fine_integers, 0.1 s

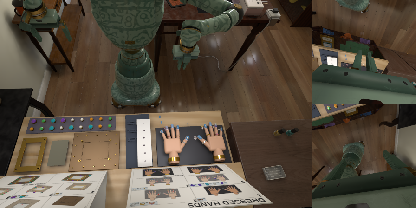R 369 -295 1134, -6 1 -100, 1 -100 -1, 110. L 419 263 1007, 0 0 -100, -4 100 0, 14. Base. Camera 984 73 1682, -47 7 -88, 5 100 5
36945,-29532,113352,-31287,-192,907,11000,41870,26346,100667,-555,31400,-30,1400,0,0,0

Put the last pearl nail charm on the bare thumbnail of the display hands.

36921,-29528,113358,-31287,-192,907,11000,41867,26350,100668,-548,31397,-19,1400,476,-1,0
